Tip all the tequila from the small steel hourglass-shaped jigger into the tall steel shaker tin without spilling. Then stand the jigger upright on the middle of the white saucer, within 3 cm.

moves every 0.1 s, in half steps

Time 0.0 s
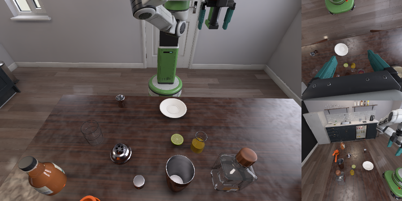C545 R563557418501600500600499497094e489536428

hold
R495502495501504498500
R485508490503510495500
R465518478506520490500e459524515
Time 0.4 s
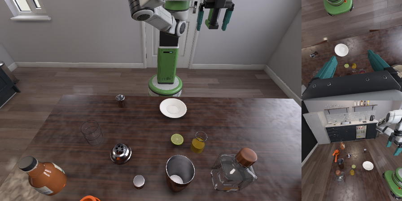C545 R560558417503600501600497492094e488537429

R446528467510530485500e432522539
R426538456513542480500e413540548
R410544451514548476500e407558554
R403550454516552473500e405556571
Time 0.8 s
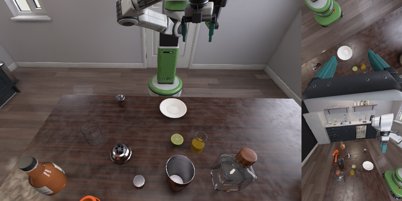C545 R544567407520598508591484461094e471546438

R398552459514552474500e413554579
R397554463512552474500e423568574
R396556468512552474500e432576572
R396556476512550476500
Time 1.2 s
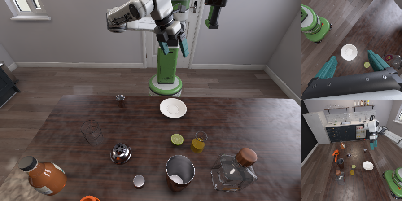C545 R522578400542591505564474428094e454560454

R394558483510550477500
R395560487510550477500
R394562491510550477500
R396564497508548477500
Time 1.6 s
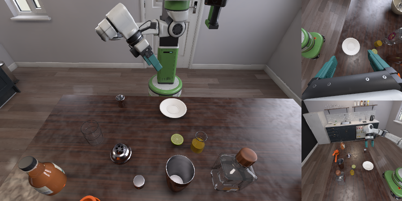C545 R499591397557582493529472408094e445577470

R395566503508550477492
R397566511508550475500
R398568515508548475484e495566588
R401572518506548476500e502566584
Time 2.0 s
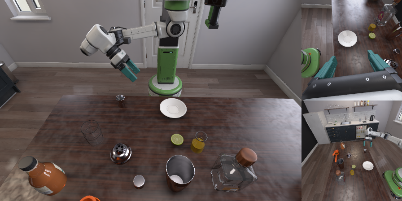C545 R477606399566571475490476403091e442593488

R404574521506548478476
R408576527506548476500
R411578532506550476485
R415582537505550474500
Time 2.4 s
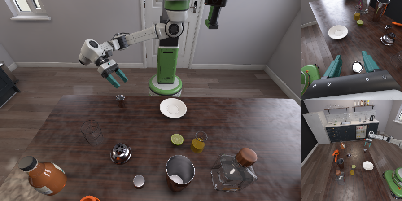C545 R458623405565561454452486413062e445608505

R422582540503548474500
R435576536505542478500
R451566532503536481500
R467550523502526485500
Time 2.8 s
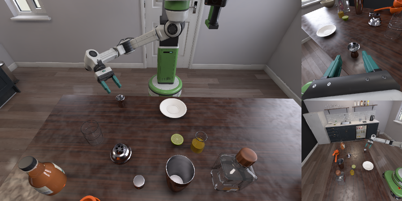C545 R445638413558551437428498431062e453622518

R479532516502516491500
R490516509501508496500
R497506503
R498500501500502500500
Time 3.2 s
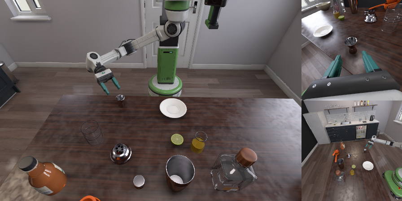C545 R443641414556550434424500435062e456625520

hold
hold
R506504492
R514512484
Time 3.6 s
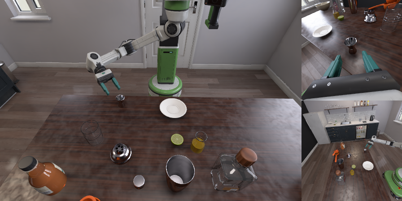C545 R443642413556550434424500435062e456625520

R526520466
R533526454
R537532451
R536532455
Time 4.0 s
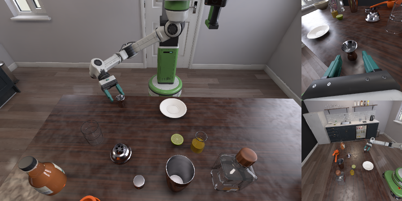C545 R450648404556550434424500435062e457629515

R531528463
R526522472500500500460
R516512481500500500460
R510506489500500500460
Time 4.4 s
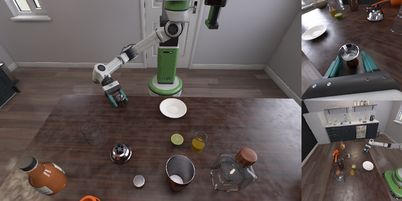C545 R455652398556550434424500435053e458632511

R503502497500500500460
R502500499500500500460
R500500500501500502460
hold
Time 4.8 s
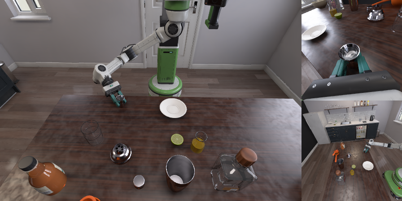C545 R455652398556550434424500435033e458632511

hold
hold
hold
hold
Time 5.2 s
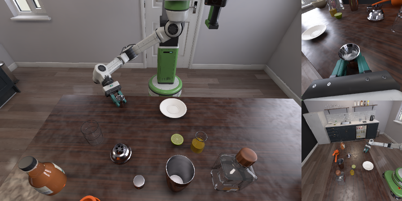C545 R455652398556550434424500435033e458632511

hold
hold
hold
R500492500
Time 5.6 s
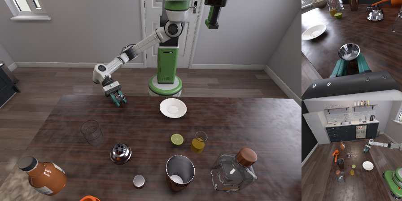C545 R455652398556550434424500435033e458632511

R500482500
R501464498
R504450493
R507434481
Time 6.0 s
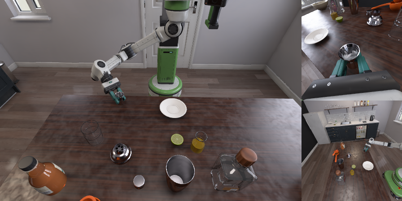C545 R456644397556551434424500435033e456629511

R515422469498502499500
R523416455498504499500
R530418440499506498500
R534424427500510500500
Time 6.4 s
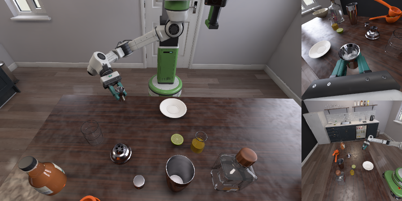C545 R460629388555550433422500437033e450620504

R539434421498512501500e475450447
R541444414498512501500e480452441
R542454410498514501500
R544462408498516501500
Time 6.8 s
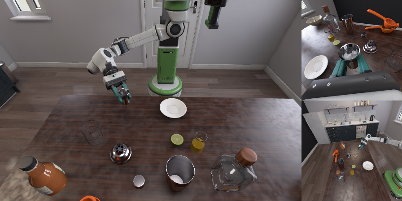C545 R470616368548550427416500445033e446610491

R544468408500516500500
R545476403500516500500
R546482401500516500500
R546486403498516501500
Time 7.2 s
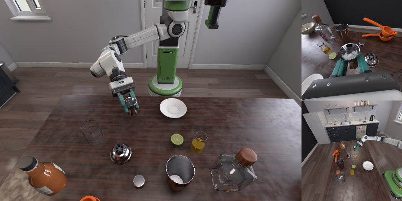C545 R480611347540550423411500454033e446601474

R546490403498516501500
R546496401500514500500
R544498401500512500500
R542498408498510501500
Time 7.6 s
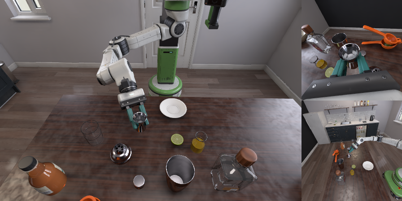C545 R490609326533549420407501462033e452594455

R538498417499508502500
R531502432
R523502448
R514502465500502500500
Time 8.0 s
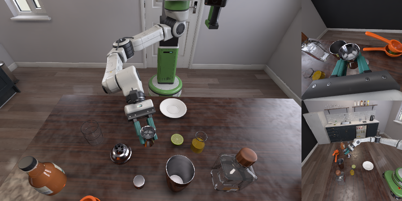C545 R496609313531549419407500465033e460591441

R509500479
R504500491
hold
R500500500
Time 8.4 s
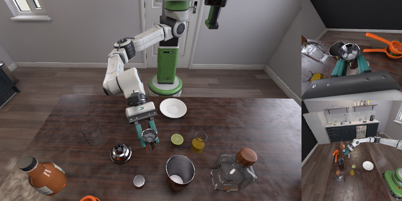C545 R497609311530549419406500465033e462591439

hold
hold
hold
hold
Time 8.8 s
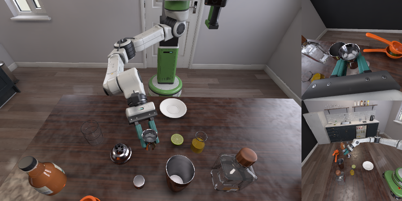C545 R497609311530549419406500465033e462591439

hold
hold
R509500494
R521502484
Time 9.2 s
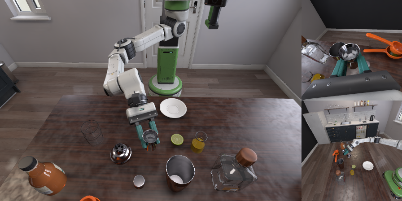C545 R498610310530549419406500465033e463591438

R536506472
R546508463
R553508459
R553506459501500502500
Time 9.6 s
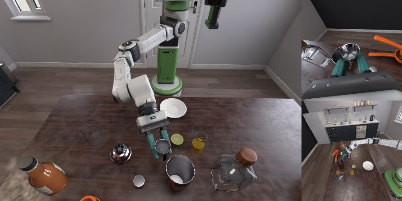C545 R508612302530550419406500465033e470590431

R543504466502500508500
R530502473504498515500
R508498485507494525500
R495498497512492536500
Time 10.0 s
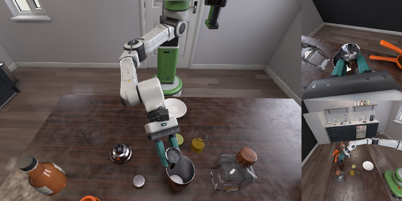C545 R513612297525557422408488462033e478586423

R486494502514488546500
R484494500514484554500
R483496498514480558500
R484498496512478561500
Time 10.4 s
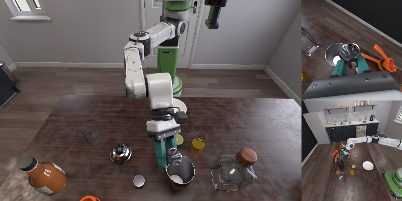C545 R510612297509571430425459449033e485575419

R486502493510476560500
R487504491508476560500
R491504490504476561500
R495500489500474562500
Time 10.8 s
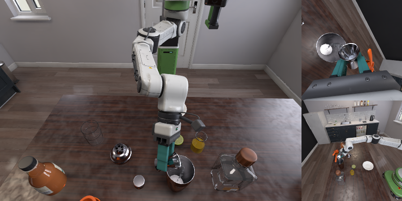C545 R508613295488573433460435436033e494569414

R498496492498476561500
R504492493495478559500
R509488494493482560500
R511484493491484560500
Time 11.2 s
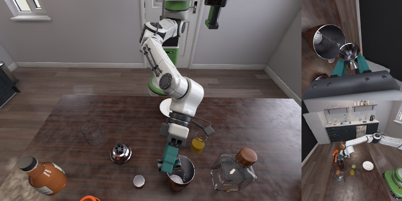C545 R509611293468561427502424435033e499563413

R512480497489488559500
R515480500490490554500
R515482500490492546500
R513486501491496537500
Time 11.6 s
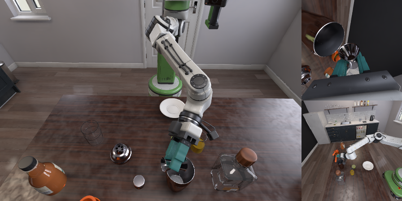C545 R511608293455540420536426443033e506557412

R509490502493498527500
R507492502496498516500
R502496501498500507500
hold
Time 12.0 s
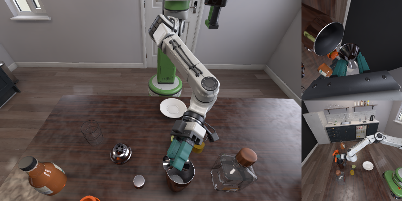C545 R512606293452533419544429445033e509556411

R500500500500500500500
hold
hold
hold
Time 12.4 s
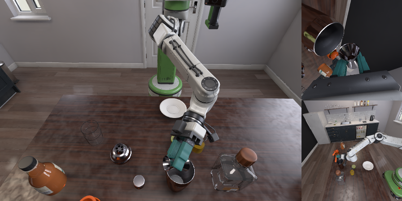C545 R512606293452533419544429445033e510556411

hold
hold
hold
hold
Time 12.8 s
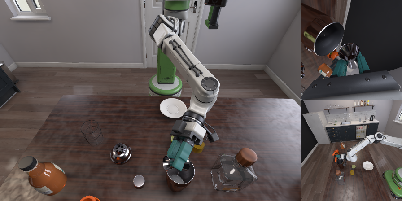C545 R512606293452533419544429445033e510556411

hold
hold
hold
hold
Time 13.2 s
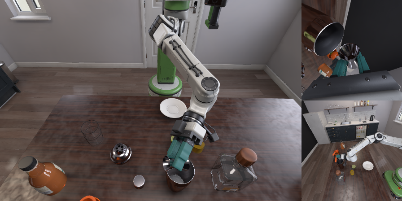C545 R512607293452533419544429445033e510556411

hold
R496502501502500491500
R492506500505502480500
R485514500511506462500
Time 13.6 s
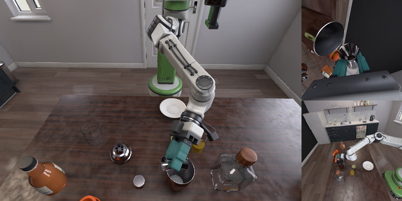C545 R511607293454538420538427443033e508557411

R486520502512508445500
R482520503513512432500
R485518504513516426500
R489514507510522423500
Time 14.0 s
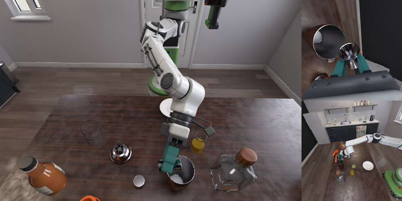C545 R508612293473566430491426434033e500563413

R495510512506526422500
R500502516502528423500
R508496521498528424500
R518494535496524422500
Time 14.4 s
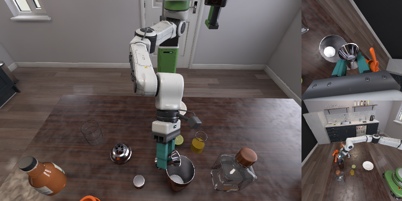C545 R509612297500574433440446440033e491569416

R524496550494516423500
R529500571492504423500
R536506588493492427500
R538508602496478437500
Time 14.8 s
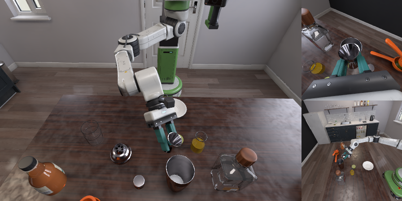C545 R514612310531564430420478444033e470582430

R538510610497468449500
R532512613498462463500
R529514615500458477500
R527518615501456489500
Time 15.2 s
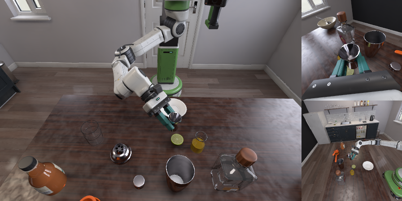C545 R521615336566549444436499423033e460603445

R522524614501454498500
R520530615502452499500
R520534615500452500500
R520538613500452500500
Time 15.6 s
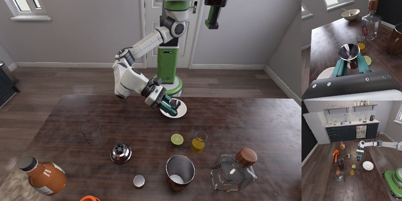C545 R524621360581549468463500407033e458613455

R520542613501452502500
R517546609501454502500
R516554606501454502500
R514562591502456499500
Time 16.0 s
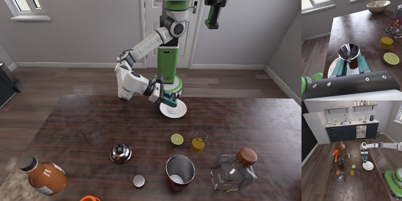C545 R528631382587549495494499400033e457620463

R514566575502460499500
R510564553501466502500
R504556532501472502500
R502540516501482502500
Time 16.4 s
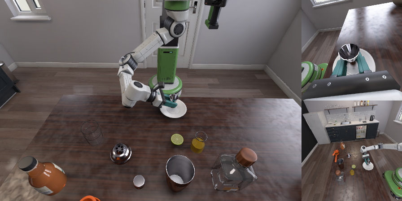C545 R529643391586549514516500401033e460625463

R502526506500490500500
R501512504500494500500
hold
R500500500
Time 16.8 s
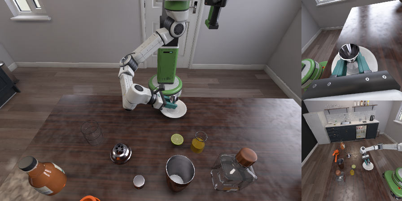C545 R529646392585549517520500402033e461626462

hold
hold
R500502500
R500506500
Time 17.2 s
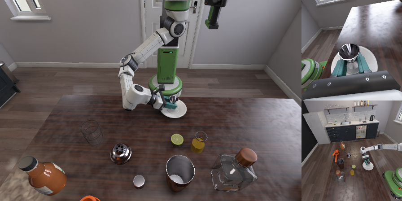C545 R529646392585549517520500402033e461626462

R500510500
R500510500
R500510500
R501510502
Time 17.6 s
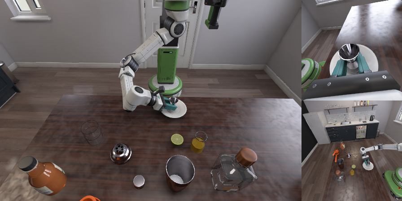C545 R529648392585549517520500402033e462627462

R501508502
R500506500
R500506500
R500506500
